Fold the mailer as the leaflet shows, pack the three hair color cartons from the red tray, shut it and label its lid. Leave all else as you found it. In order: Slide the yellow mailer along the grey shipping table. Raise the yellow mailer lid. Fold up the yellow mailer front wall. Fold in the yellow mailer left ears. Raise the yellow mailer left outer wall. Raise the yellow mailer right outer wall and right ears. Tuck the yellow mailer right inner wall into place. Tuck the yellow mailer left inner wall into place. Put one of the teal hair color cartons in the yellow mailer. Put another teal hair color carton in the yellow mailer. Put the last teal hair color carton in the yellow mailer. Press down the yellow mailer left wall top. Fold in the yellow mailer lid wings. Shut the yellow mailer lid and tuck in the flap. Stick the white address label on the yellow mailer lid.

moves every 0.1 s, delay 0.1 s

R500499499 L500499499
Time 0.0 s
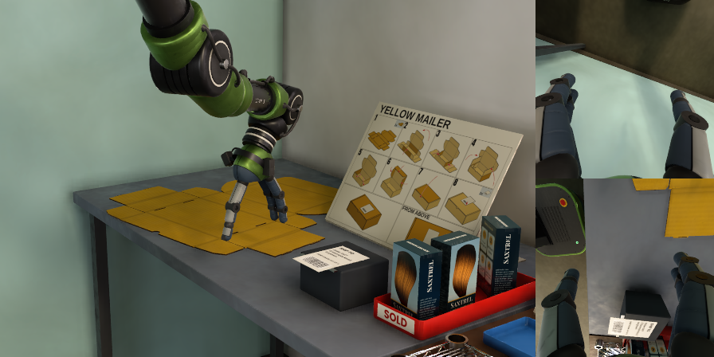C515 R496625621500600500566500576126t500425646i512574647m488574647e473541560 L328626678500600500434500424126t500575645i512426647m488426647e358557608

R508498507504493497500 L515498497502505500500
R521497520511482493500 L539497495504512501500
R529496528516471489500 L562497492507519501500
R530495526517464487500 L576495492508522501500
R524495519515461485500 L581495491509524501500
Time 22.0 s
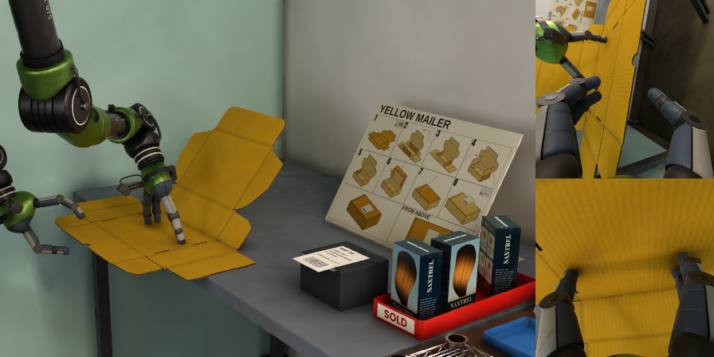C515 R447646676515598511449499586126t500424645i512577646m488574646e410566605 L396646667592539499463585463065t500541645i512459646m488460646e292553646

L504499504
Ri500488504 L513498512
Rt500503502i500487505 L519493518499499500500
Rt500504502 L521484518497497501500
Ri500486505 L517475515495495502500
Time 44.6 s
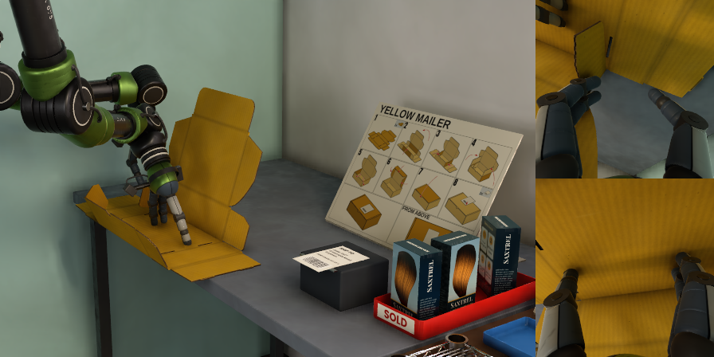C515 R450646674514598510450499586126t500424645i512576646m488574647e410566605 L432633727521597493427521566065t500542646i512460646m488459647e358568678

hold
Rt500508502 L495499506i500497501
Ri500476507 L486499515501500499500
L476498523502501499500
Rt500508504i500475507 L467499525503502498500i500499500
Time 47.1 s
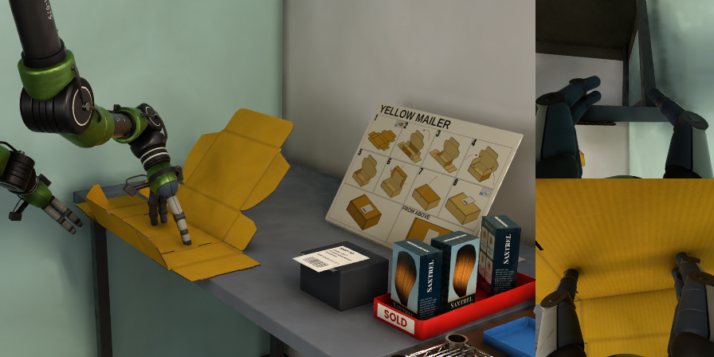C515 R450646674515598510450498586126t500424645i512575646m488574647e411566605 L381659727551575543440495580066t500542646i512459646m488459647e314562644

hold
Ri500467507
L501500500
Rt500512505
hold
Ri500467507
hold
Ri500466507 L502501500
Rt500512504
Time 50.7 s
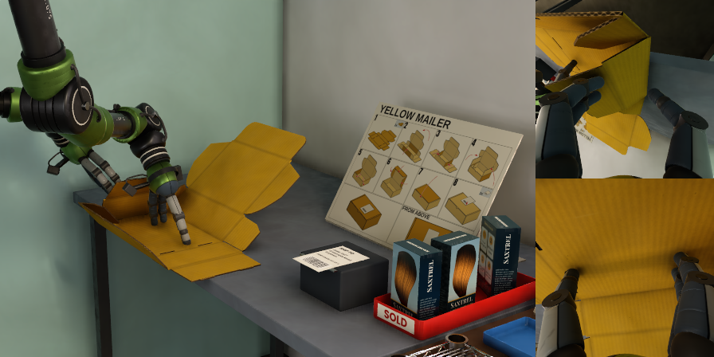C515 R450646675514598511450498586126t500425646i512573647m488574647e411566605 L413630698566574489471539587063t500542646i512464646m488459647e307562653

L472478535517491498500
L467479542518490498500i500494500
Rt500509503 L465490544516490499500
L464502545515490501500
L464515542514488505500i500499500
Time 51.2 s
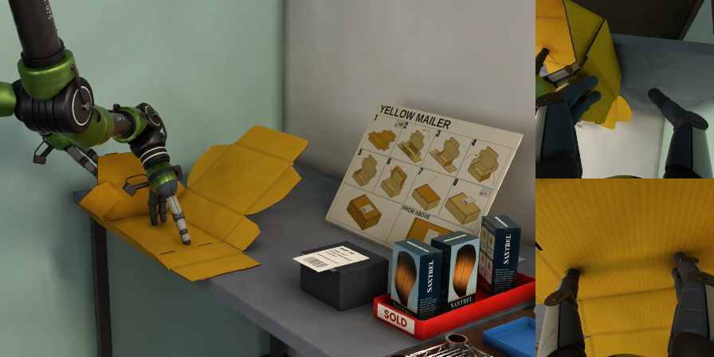C515 R450646675515598510450498587126t500425646i512574647m488574647e411566605 L402624713567573512461522589068t500542646i512455647m488459647e303558644

L462522535513487508500i500502500
Rt500509502 L456518519511487511500i500504500
L449509504509488512500
L444502493507489512500
Rt500508503i500466506 L447498491505491511500
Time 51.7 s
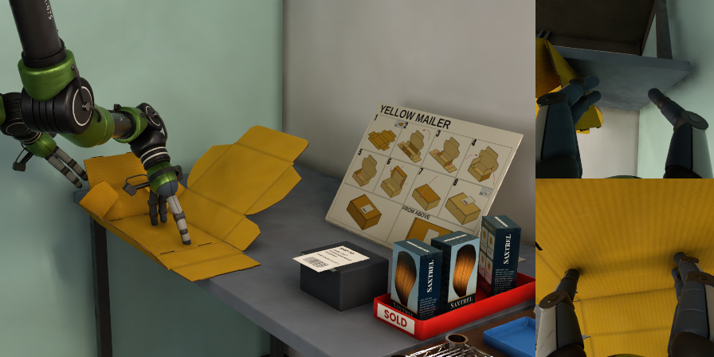C515 R450646675514598511450498586126t500425645i512574647m488574647e411566605 L384630723555577533445502584066t500542646i512458647m488459647e305556636

L463498493504493508500
hold
hold
Rt500508504 L500500500500500501500
hold
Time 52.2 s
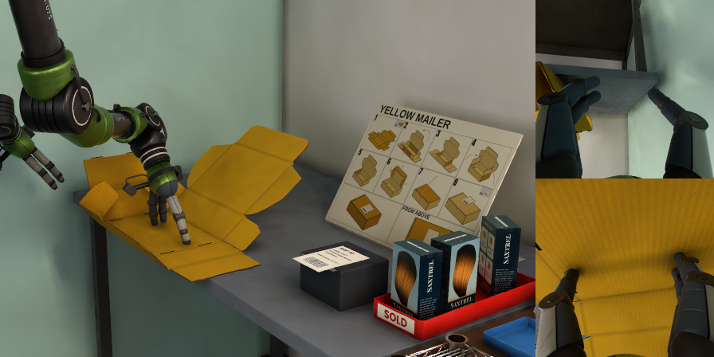C515 R450646675514598511450498586126t500425645i512573647m488574647e411566605 L372629721545579541439494579066t500542646i512459647m488459647e300551631

hold
hold
R501511494t500508503i500470506m500499500 L503499498t500501500i500499500m500499500
R501506494t500511500i500483501m500490499 L510491489499500501500t500509500i500491500m500490500
R501500494t500512500i500486500m500488500 L518482478498501501500t500518500i500483500m500482500
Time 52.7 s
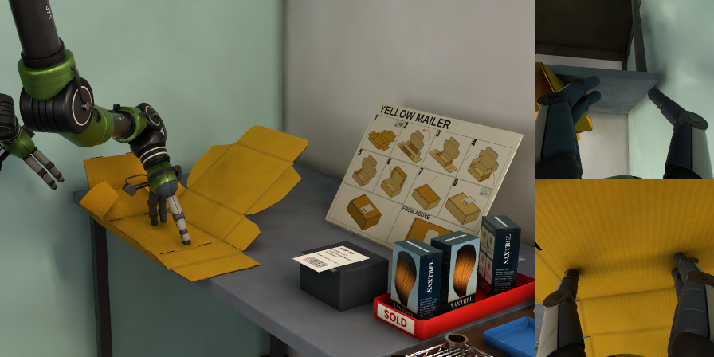C515 R450646675514598511450498587126t500425646i512573647m488573647e411566605 L372629720545580540440494579067t500542646i512458647m488459647e300551630

R502493494i500487500m500490499 L525475468497502502500t500522500i500479500m500480500
R504486495t500512500i500485501m500489499 L527473463496503502500t500523500i500475499m500475499
R512483492499501500500t500511500i500486501m500489500 L530473461496503502500t500515500
R521485487500502501500t500511500i500487500m500488500 L533474460495503503500t500509500
R530489481501503502500t500511500i500488500m500488500 L537476459495504504500t500505499
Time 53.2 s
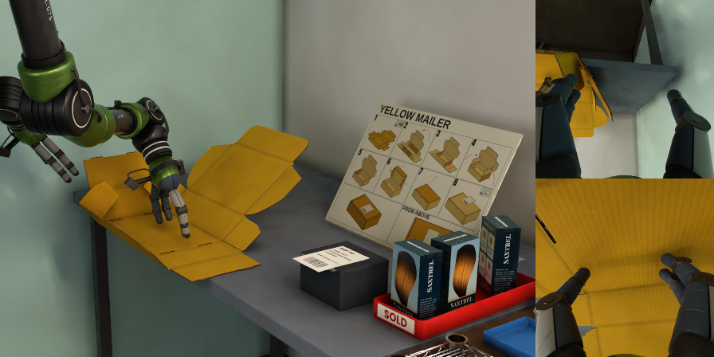C515 R452642672515599508450500587095t500443646i512555647m488554647e410566603 L382619708544582535442496581126t500572646i512428647m488428646e286551657

R535491479501503502500t500511500i500488500m500488500 L541480460494504504500
R537491478501503502500t500510500i500495500m500495500 L544485461494505505500
R537490478501503502500t500504500i500495500m500495500 L547490464493505506500
R536489478501503501500t500499500i500499500m500499500 L549498468493506507500
R536489478501503501500t500507499i500493500m500493500 L551505473493506508500
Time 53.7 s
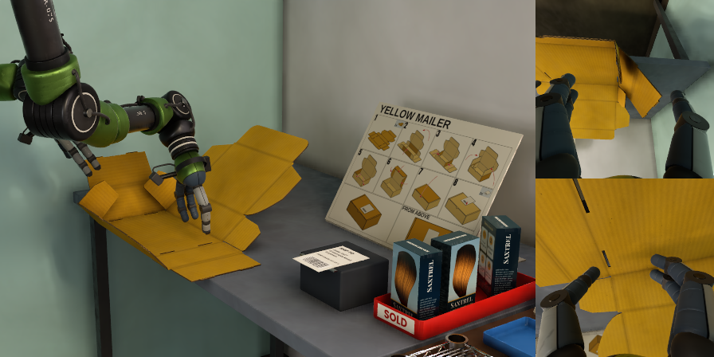C515 R467638664512599509454497589070t500456646i512543646m488543647e413567599 L399613692540588526447499585126t500575645i512426646m488426646e299560675

R536489478501503502500t500502500i500498500m500498500 L551514480493505508500
R536489478501503502500t500505500i500496500m500496500 L551520486494504509500
R536489478501503502500t500499500i500501500m500501500 L549527492494500509500
R536490478501504502500 L548532496494495508500
R537492478501504502500m500502500 L545537501495491508500
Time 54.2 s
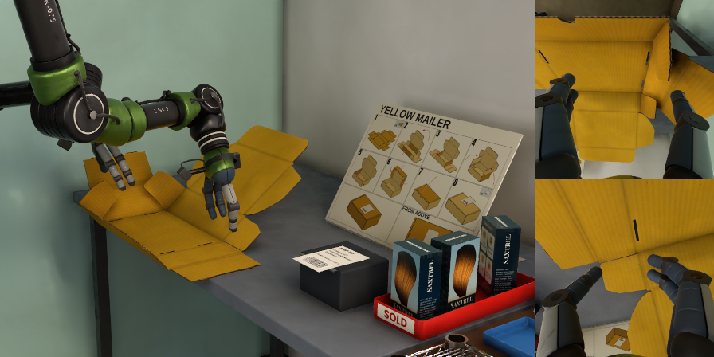C515 R482634655509599510458494591063t500459646i512539647m488539647e417567597 L420620685530594516451501587126t500575645i512426646m488426646e324568671

R537494478501503502500 L542539505495490508500
R537496478501503502500 L538540508496490508500
R536499478501503502500 L534540509496491507500
R536503479501503501500 L525539508497493505500
R534507480501503501500 L516536505
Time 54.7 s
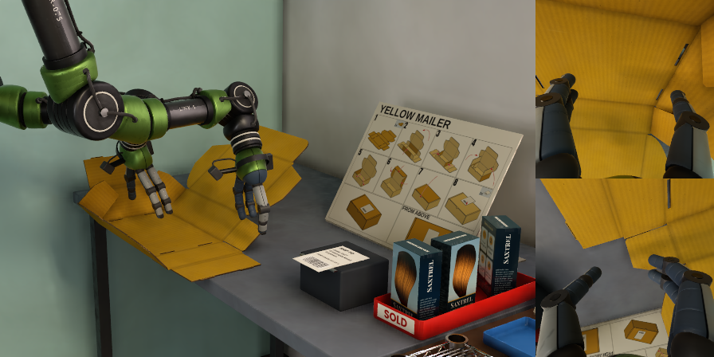C515 R497632647506599512463491592065t500458645i512540646m488541647e423565597 L436637687517598513440500580126t500575645i512426646m488426646e350570669

R530510482501503501500 L507531503499498501500
R525511484501503501500 L502525501
R516508489 L499516500
R509504494
R503502498500500500500
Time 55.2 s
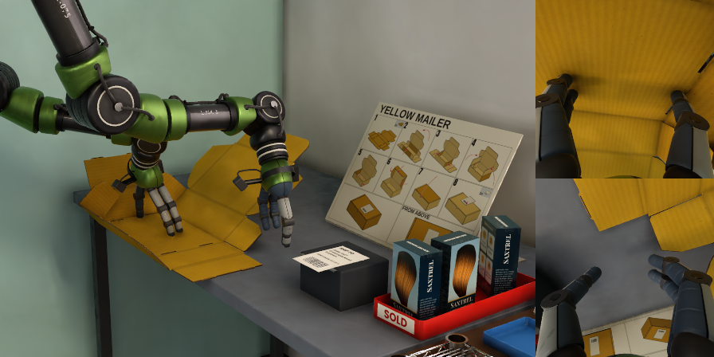C515 R508636640505599513466489594065t500458645i512540646m488541647e431563599 L440646688516598511437501578126t500576645i512423645m488426646e359568669

Li500504502
Lt500499501
Li500505503
R501501505499500498500 L497508500501500501500
R503505515498500495500 Li500506503
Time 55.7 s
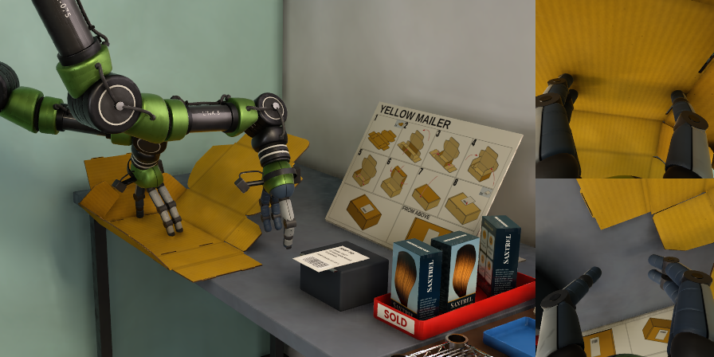C515 R508636640505599513466489594065t500458645i512540646m488541647e432563599 L440646688516598511438501578126t500576645i512424646m488426646e359568669

R504511523496500493500
R502515526496500493500 Lt500498501
R499518523497500494500 Li500507503
R497519518
R496517512
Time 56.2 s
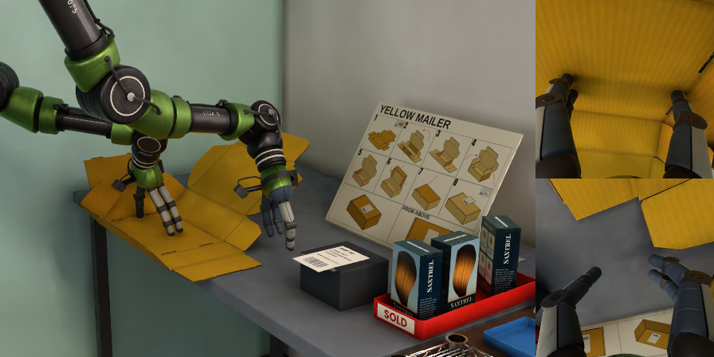C515 R510641648513599508466497594065t500458645i512540646m488541647e434560605 L440646688516598511438502578126t500576645i512424646m488426646e359568669

Li500508503
R496503502
R491496499502500502500 Lt500497501i500509503
R486490497504500503500
R484483495506499506500 Li500510503
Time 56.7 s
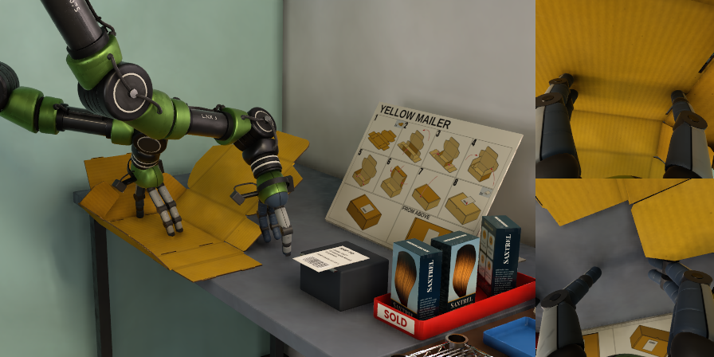C515 R507644650513599509466496594065t500458645i512540646m488541647e435559607 L440646688516598511438502578126t500576645i512424646m488426646e359568669

R482479494508498507500
R480478494509498508500i500501500 Li500511503
R477480495508499508500
R475482496506499506500 Lt500496501
R473485499 L497507500i500512504
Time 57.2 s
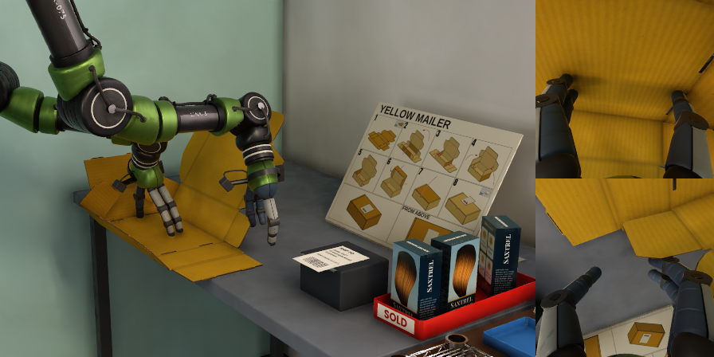C515 R500636648503598520465482592065t500458645i512540647m488541647e428564599 L440646688516598511438501578126t500576645i512424645m488426646e359568669

R471490502502499502500 Li500512505
R470494507 Lt500495502i500513505
R471498511i500502500
R478501506 Li500514505
R492501490500499499500i500503500 Lt500495503
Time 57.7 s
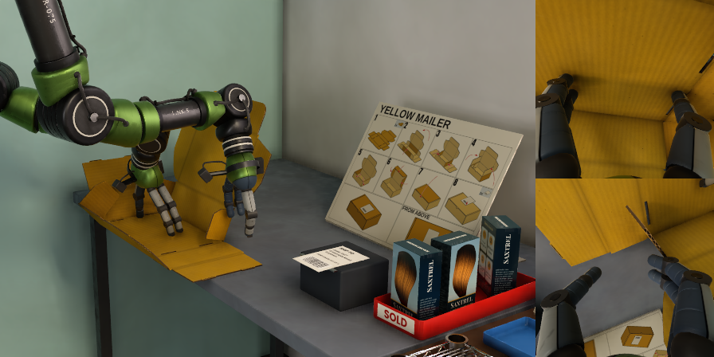C515 R488633650501597523465479591065t500458645i512539646m488541647e420567594 L440646688516598511438502578126t500576644i512424645m488426646e359568669

R502500471500498498500 Li500515506
R505498458501497497500 Lt500494503
R500496450501497496500i500502501
R490495447502496495500 L497508500i500515505
R479495448502496494500i500499500 Li500516505
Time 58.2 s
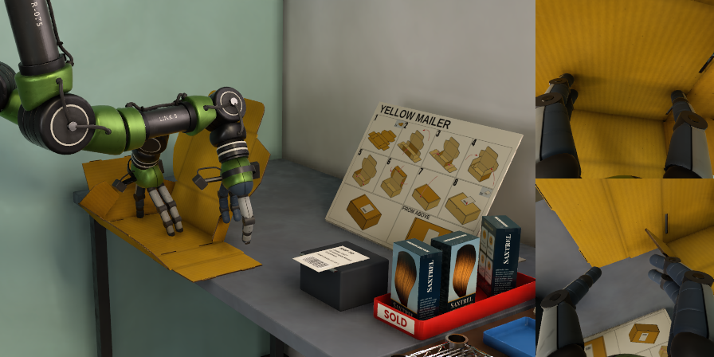C515 R488632637503597524462479590066t500458645i512542647m488541647e414569587 L440646688516598511438502578126t500576645i512424646m488426646e359568669

R465495452502496494500
R455495456501496494500 Lt500494502
R449495458500496495500 Li500517505
R447498460501495495500
R448503463501495494500 Lt500493503
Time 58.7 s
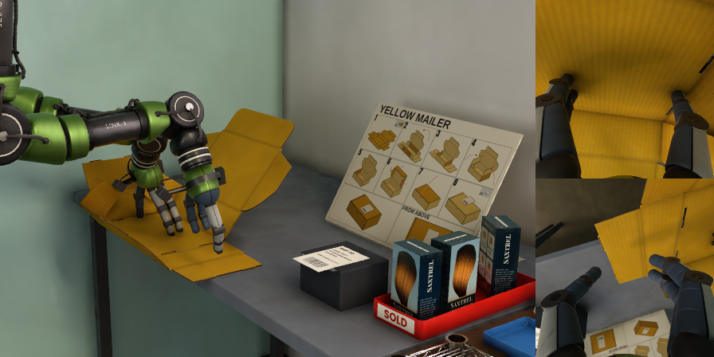C515 R472630618509596526455481587066t500458645i512541647m488541647e392569570 L440646688516598511438502578126t500576645i512424646m488426646e359568669

R448509466502495493500
R449514468502496493500 Li500518506
R453518476502496493500
R459520489
R469521503501498497500 Lt500492503i500519506
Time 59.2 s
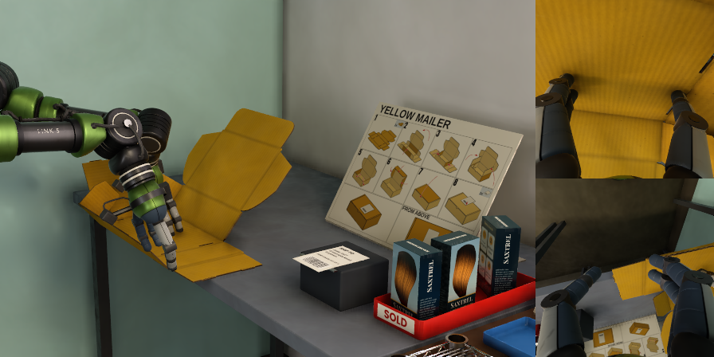C515 R452635605517594530448483583066t500458645i512541647m488541647e370560551 L440646688516598511438502578126t500576645i512425646m488426646e359568669

R481519514
R495514521
R510508526
R520504529 Li500520506
R525501532
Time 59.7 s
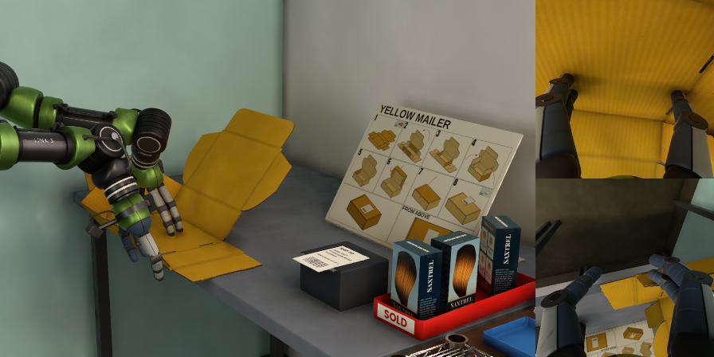C515 R447641611518594530446484583066t500458645i512541647m488541647e376560543 L440646688516598511438502578126t500576645i512425646m488426646e359568669

R525500533
R522499535 Lt500492503i500521506
R516499536
R510498537
R505498532 Li500521506
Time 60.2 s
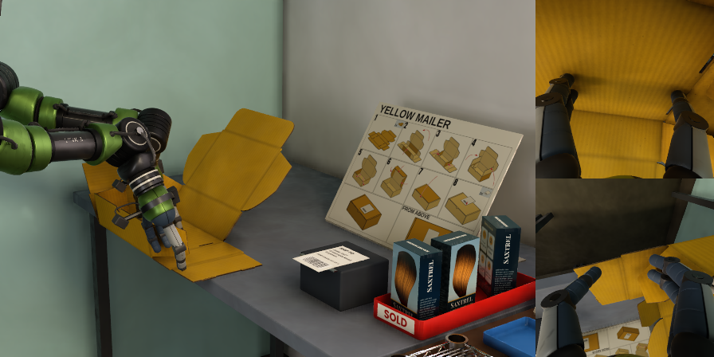C515 R456641624518594531446483583065t500458645i512541647m488540647e385566554 L440646688516598511438502578126t500576645i512425646m488426646e359568669

R502498521 Li500522506
Rm500502500
Rm500501500 Lt500491504
Li500522506
Ri500504500 Li500522506
R500500499i500505500
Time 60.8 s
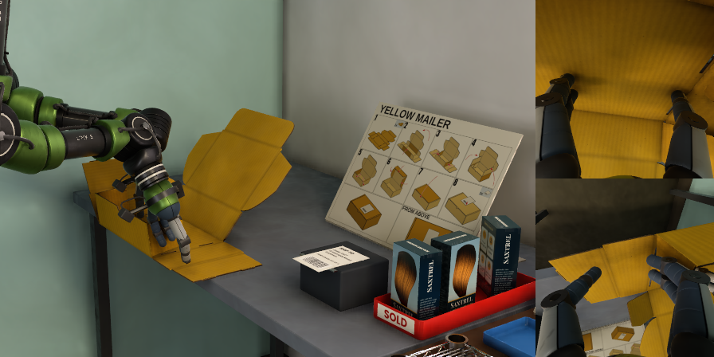C515 R457641631518593531446483582064t500458645i512538647m488541647e390567559 L440646688516598511438502578126t500576645i512425646m488426646e359568669

R503499485500499495500 Lt500490503
R506498467501498490500i500506500 Li500523506
R508499452502497485500i500504500
R507500446502497483500i500499500
R500507446502499482500
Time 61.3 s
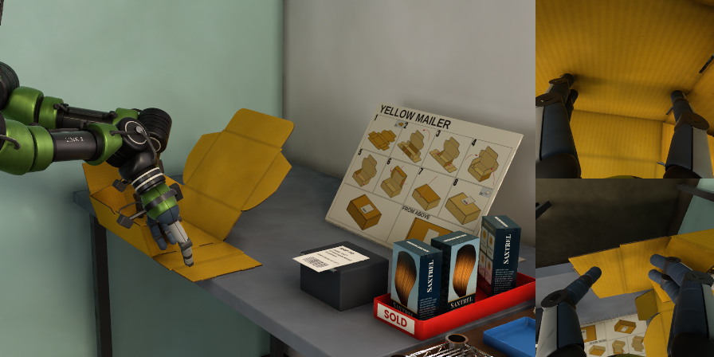C515 R458640625523592532444486582067t500458645i512542647m488541647e384565553 L440646688516598511438502578126t500576645i512425646m488426646e359568669

R494515449503502482500 Li500524506
R491524454503503482500
R493529462504503484500 Lt500490504i500524506
R499536474504502487500 Li500524506
R507541487505502490500
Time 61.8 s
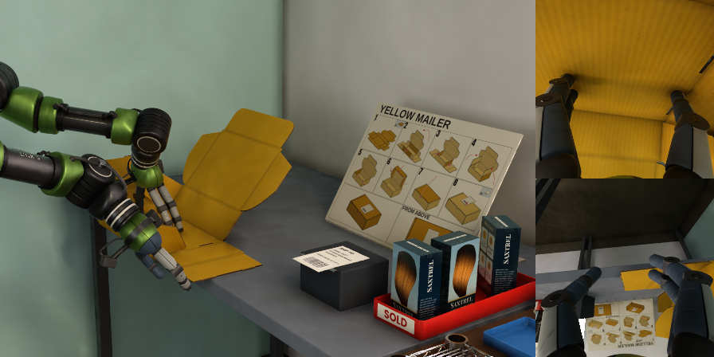C515 R458646602547581535442498582066t500458645i512541647m488541647e370558543 L440646688516598511437502578126t500575645i512425646m488426646e359568669

R515535500504501493500 Li500524506
R522525509
R525513516
R526506518 Li500525506
R520489515
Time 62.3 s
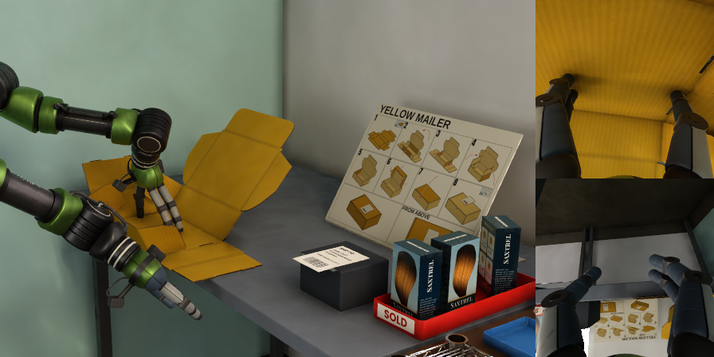C515 R464659601555574538443500582066t500458645i512541647m488541647e373562552 L440646688516598511437502578126t500575645i512425646m488426646e359568669

R513472510
R507458508500499501500
R503452508502498501500
R501451512503497502500
R500452516505495503500m500499500 Li500525507
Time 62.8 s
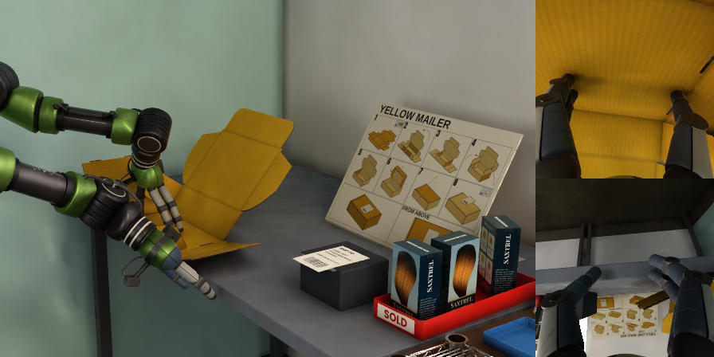C515 R469649605554574539442499582066t500458645i512541647m488541647e372562553 L440646688516598511437502578126t500575645i512426646m488426646e359568669

R497455521506494504500
R494458526507493504500
R490462530507493505500
R487467534507493505500
R483474537506493506500
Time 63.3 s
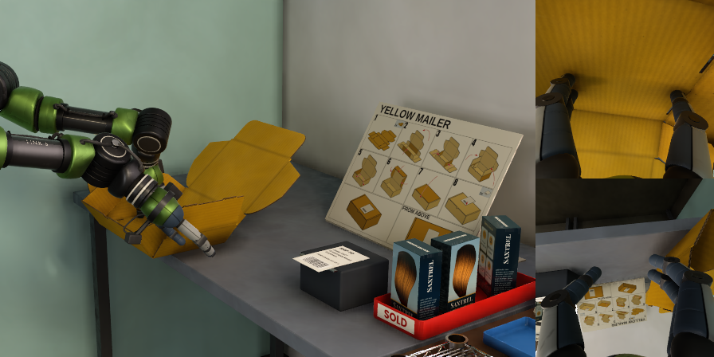C515 R468630614547573549436490576065t500458645i512541647m488540647e368559548 L440646688516598511437502578126t500575646i512426647m488426646e359568669

R481480539506493506500m500501500
R478489541505492508500 Li500525506
R477498541504492509500m500502500
R477508541504492512500
R478516539503492513500
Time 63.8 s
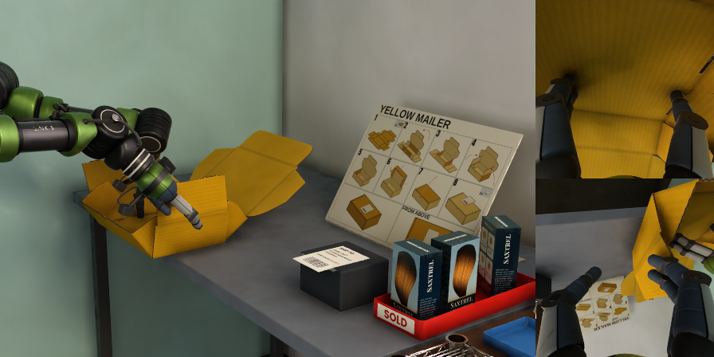C515 R460623630535573559430478568065t500458645i512539647m488540647e376560544 L440646688516598511437502578126t500575646i512426647m488426646e359568669

R479522536503492514500i500502500
R481524532503493514500
R487519523502495510500i500504500
R493511511i500506501
R504496493498501497500
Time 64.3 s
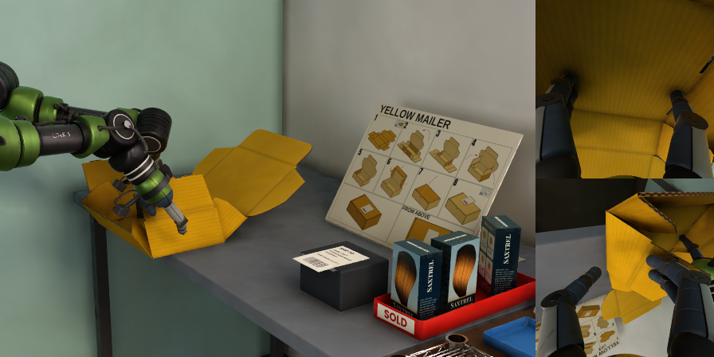C515 R451630644515574565429462560064t500458645i512537646m488541647e383563549 L440646688516598511437502578126t500575646i512426647m488426646e359568669

R513484476496506489500i500509502 Lt500491504
R521477463495509484500i500509502
R527477455496510482500i500507501
R529487451495510484500i500505500 Lt500491503
R529499450494510486500
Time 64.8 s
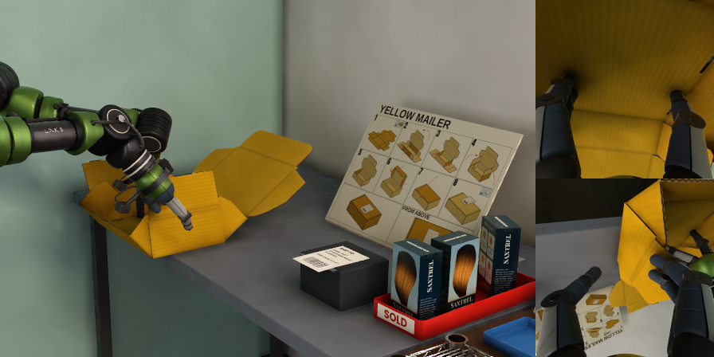C515 R457625635528574561430472565067t500458645i512543647m488541647e378561545 L440646688516598511437502578126t500575646i512426647m488426646e359568669

R526513451493510489500i500501499
R521522451492510491500i500498500 Li500524506
R506520451491509494500i500496500 Lt500492503
R489511451490509497500i500496500
R476502451489508499500
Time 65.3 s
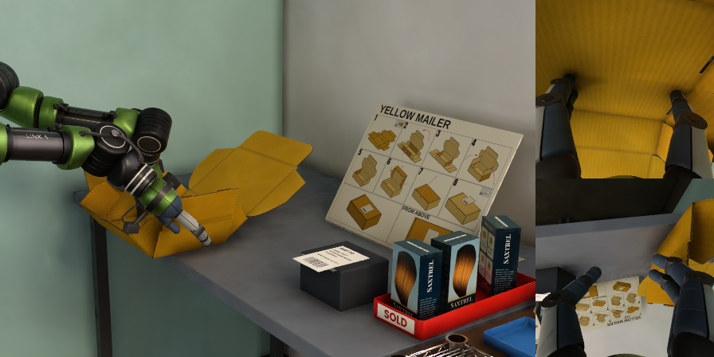C515 R466628616545573551435488575068t500458645i512545647m488541647e367558547 L440646688516598511437502578126t500575646i512426647m488426646e359568669

R471498453489508500500 Lt500492502
R478498465i500499500
R488499481495503500500
Lt500493503
hold
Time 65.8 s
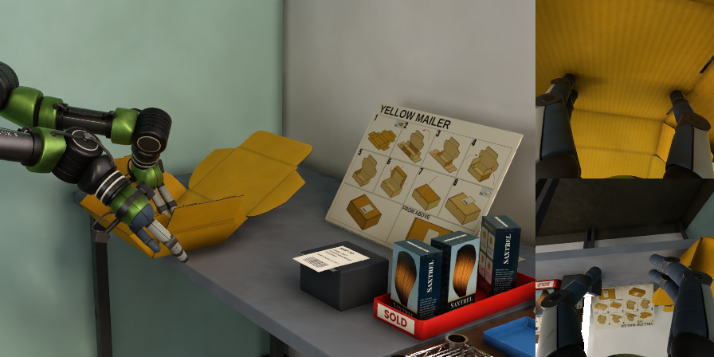C515 R458629597550579536443499582066t500458645i512541647m488541647e359551540 L440646688516598511437502578126t500574645i512426647m488426646e359568669

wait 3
Li500523506
Li500523506
Li500523506
Li500523505
Lt500494503
hold
hold
